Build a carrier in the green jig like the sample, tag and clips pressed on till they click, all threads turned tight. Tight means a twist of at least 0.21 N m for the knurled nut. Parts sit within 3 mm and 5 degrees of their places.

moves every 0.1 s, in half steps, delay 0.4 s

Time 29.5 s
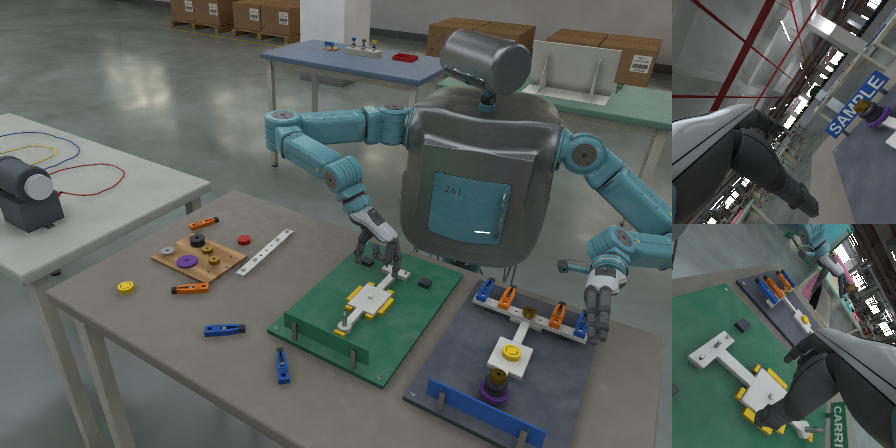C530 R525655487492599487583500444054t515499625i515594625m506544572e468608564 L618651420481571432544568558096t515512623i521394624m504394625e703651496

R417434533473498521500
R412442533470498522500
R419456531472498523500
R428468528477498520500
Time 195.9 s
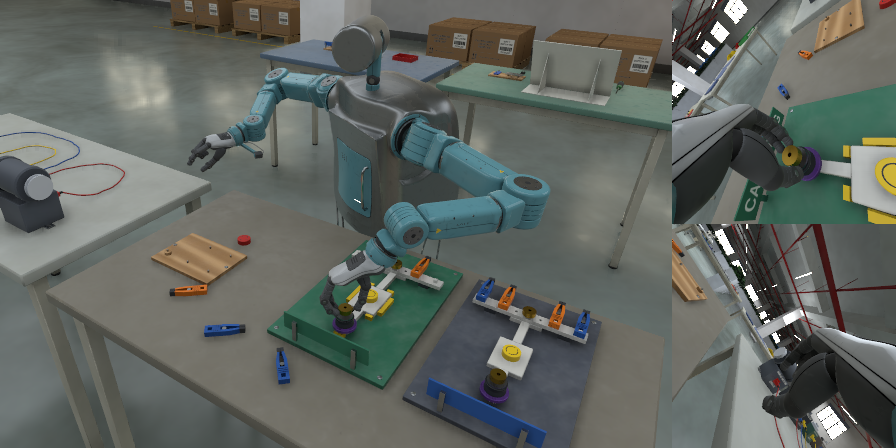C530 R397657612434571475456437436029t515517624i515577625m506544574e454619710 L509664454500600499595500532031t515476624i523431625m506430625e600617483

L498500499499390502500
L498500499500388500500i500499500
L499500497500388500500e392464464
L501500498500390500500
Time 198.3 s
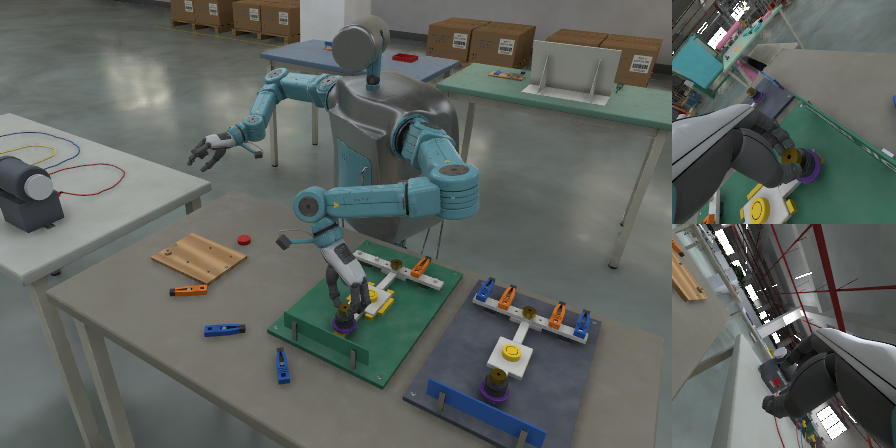C530 R397657612434571475456437436029t515517624i515577625m506544574e454619710 L508665454500600500430500572020t516471624i523436625m506436625e562605470

L502500501500612500500t500486496i499507498m499507497
L503500499499612502500
L503500499499610502500e584534545
L503500499499604502500t499486496
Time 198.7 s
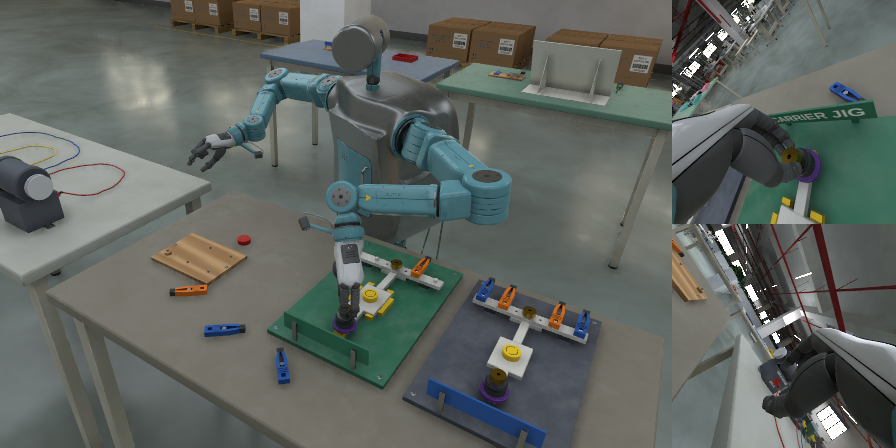C530 R397657612434571475456437436029t515517624i515577625m506544574e454619710 L508665455500600501500499600019t516471624i524437625m507436625e581610474

L501498498499596502500
L501498498499592502500
L501500498499592502500
L501500498500594500500
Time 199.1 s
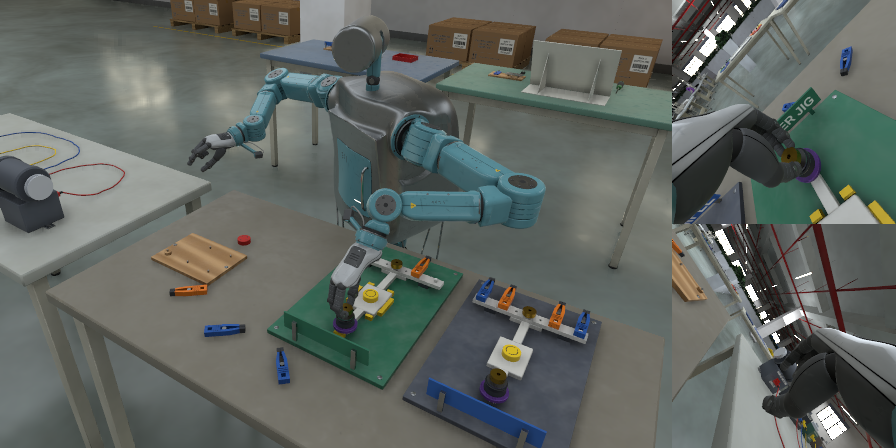C530 R397657612434571475456437436029t515517624i515577625m506544574e454620710 L508665455501600500572499569019t517470624i524437625m506436625e598616482

L499500497500596500500
L499500497500600500500
L499500497500604500500
L500500500498608499500e412472460
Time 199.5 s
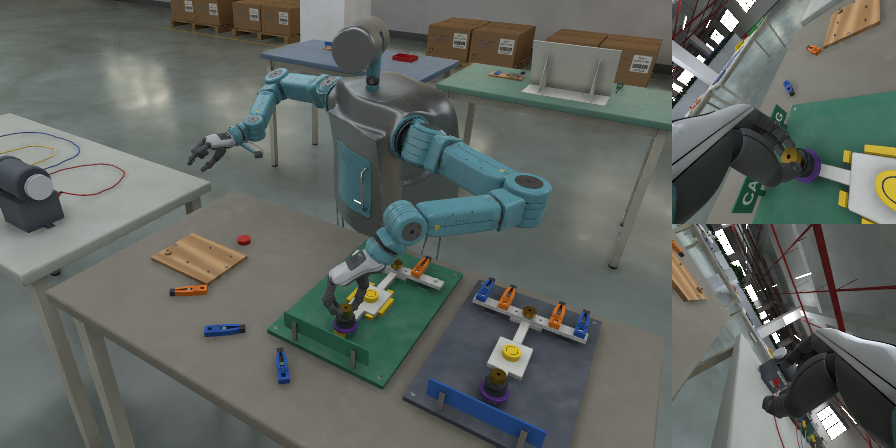C530 R397657612434571475456437436029t515517624i515577625m506544574e454620710 L509665455500600500600500508019t516470624i524437625m506436625e598616482

L500500500498612499500
L498500499500608500500e396470472
L498500499501570498500
L498498499499528497500
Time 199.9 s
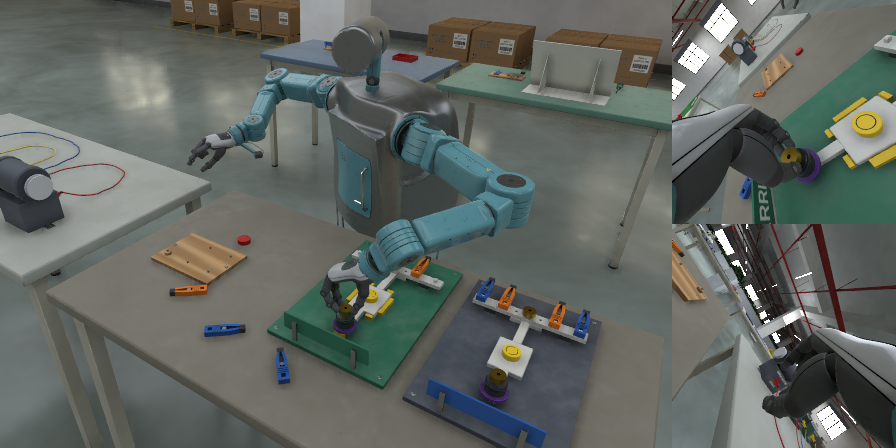C530 R397657612434571475456437436029t515517624i515577625m506544574e454620710 L509665454500600500579500438019t516470624i524437625m506436625e584611475

hold
hold
L503498497t498489497i499506498m501505498
L506498495499492497500t499496499i500502499m500502499
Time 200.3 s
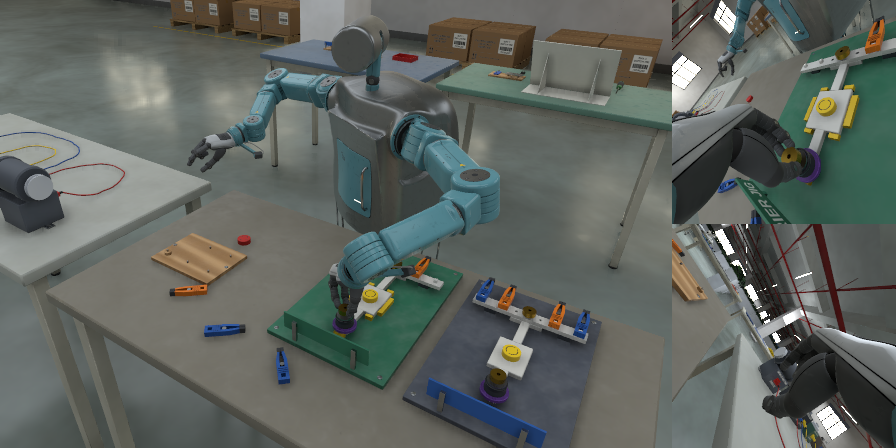C530 R397657612434571475456437436029t515517624i515577625m506544574e454620710 L508665454499600500538501407019t517470624i524437625m506436625e570608471

L506498495499454497500t500501500i500499500m500499500
L505498497499414497500t500502500i500499500
L504498499500394500500t501503500i500499500m500499500
L503500499499390502500t500503500i500499500m500500499
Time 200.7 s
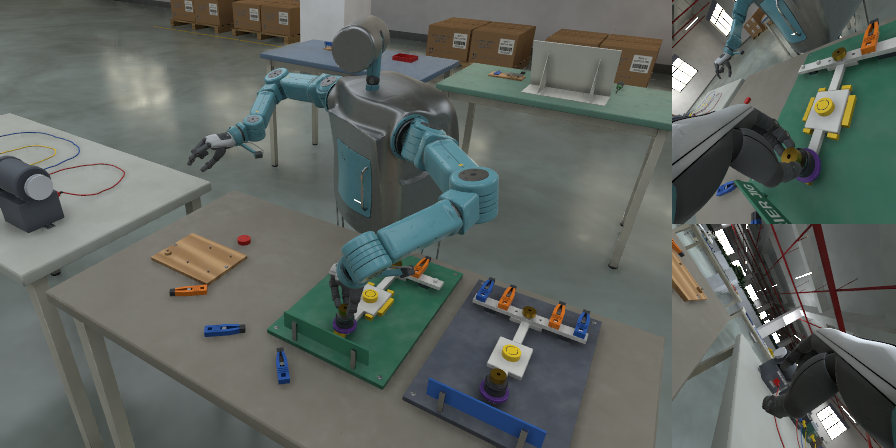C530 R397657612434571475456437436029t515517624i515577625m506544574e454620710 L509664454500600500539500408020t516470624i524436625m506435625e570608471

L501500498499392502500t500504500i499497500m499499499
L500500500499396502500t500503500m499498499
L500500500499400502500i499498499
Re500498500 L499500502499406502500m500499500e533514523
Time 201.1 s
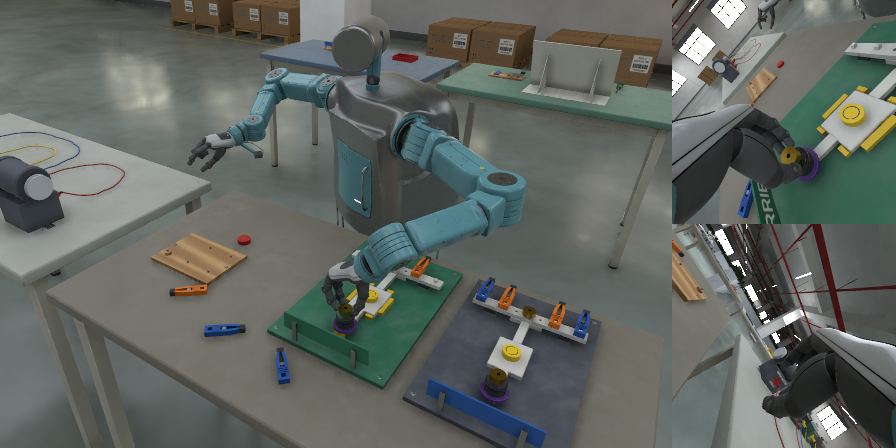C530 R397657612434571475456437436029t515517624i515577625m506544574e454620710 L509664454501600500589499454025t516473624i525433626m506432625e589613476

L499498502499408502500i500500499m500501500
L500498500499408502500i500501500
L500502500500406500500i500500501m501500500
L498500499500400500500m501499501
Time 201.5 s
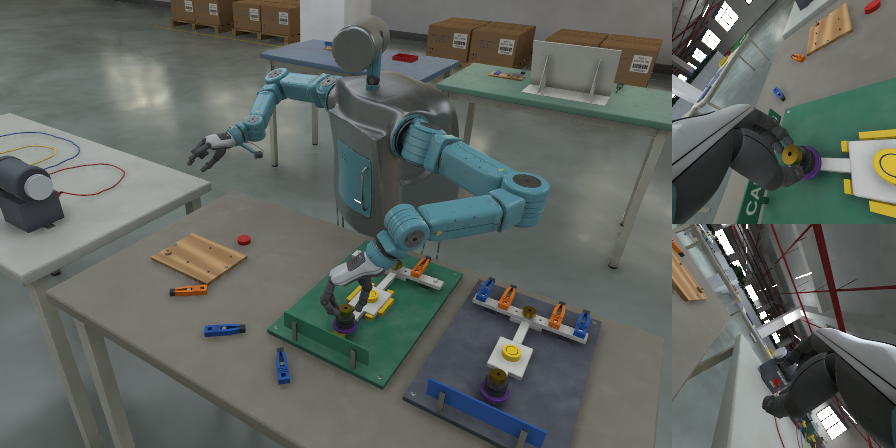C530 R397657612434571475456437436029t515517624i515577625m506544574e454619710 L509665454501600500597499526030t516476624i524430625m505430624e600616483

L498500499499392502500t499501500
L498500499499390502500
L498500499500390500500
L498500499498388499500
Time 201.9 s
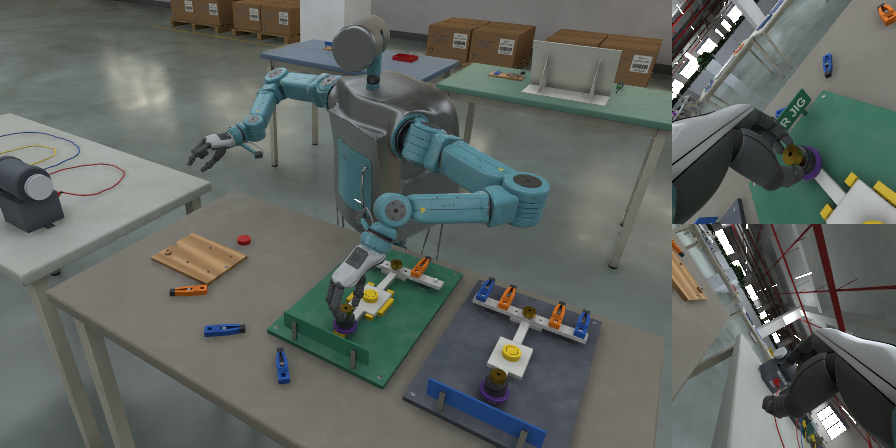C530 R397657612434571475456437436029t515517624i515577625m506544574e454619710 L509664454501600500558499582030t516476624i524430625m506430625e596614480

L498500499499388497500e393472473
L500500500501388498500
L500498500500396500500
L499500502501434498500
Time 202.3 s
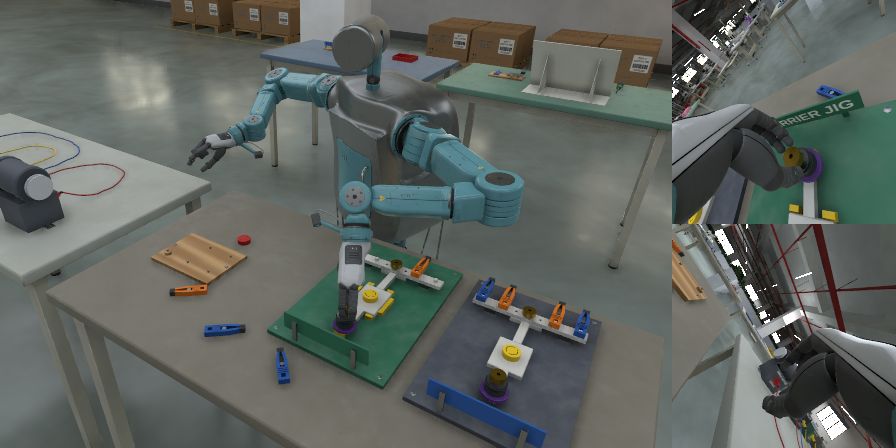C530 R397657612434571475456437436029t515517624i515577625m506544574e454619710 L509664454500600500481500598031t516476624i524430626m506430625e577610472

hold
L500500500500496500500
hold
hold
